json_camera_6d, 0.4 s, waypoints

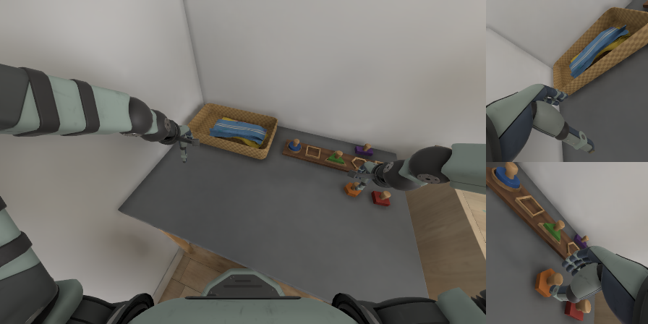R 389 67 581, -1 62 78, 45 -70 56, 38, tips 12 14 104, 18 65 105, 3 65 105, -11 65 102. L -185 -46 578, 0 62 78, -1 78 -62, 81, tips 13 11 103, 18 -85 105, 3 -90 105, -11 -90 103. Base. Head 0 52. Camera 555, 0 -62 -79
{"right": {"position": [0.389, 0.067, 0.581], "rotation": [-0.893, -0.357, 0.273, 0.450, -0.698, 0.558], "gripper": 0.038, "thumb": [0.012, 0.014, 0.104], "index": [0.018, 0.065, 0.105], "middle": [0.003, 0.065, 0.105], "ring": [-0.011, 0.065, 0.102]}, "left": {"position": [-0.185, -0.046, 0.578], "rotation": [1.000, 0.008, -0.007, -0.011, 0.784, -0.621], "gripper": 0.081, "thumb": [0.013, 0.011, 0.103], "index": [0.018, -0.085, 0.105], "middle": [0.003, -0.090, 0.105], "ring": [-0.011, -0.090, 0.103]}, "base": [0.000, 0.000, 0.000], "head": [0.000, 0.900]}

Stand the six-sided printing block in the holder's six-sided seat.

{"right": {"position": [0.390, 0.077, 0.593], "rotation": [-0.893, -0.355, 0.276, 0.450, -0.704, 0.550], "gripper": 0.039, "thumb": [0.013, 0.014, 0.104], "index": [0.018, 0.065, 0.105], "middle": [0.003, 0.065, 0.105], "ring": [-0.011, 0.065, 0.102]}, "left": {"position": [-0.184, -0.046, 0.578], "rotation": [1.000, 0.007, -0.008, -0.011, 0.783, -0.622], "gripper": 0.080, "thumb": [0.013, 0.010, 0.103], "index": [0.018, -0.089, 0.104], "middle": [0.003, -0.089, 0.105], "ring": [-0.011, -0.090, 0.103]}, "base": [0.000, 0.000, 0.000], "head": [0.000, 0.900]}
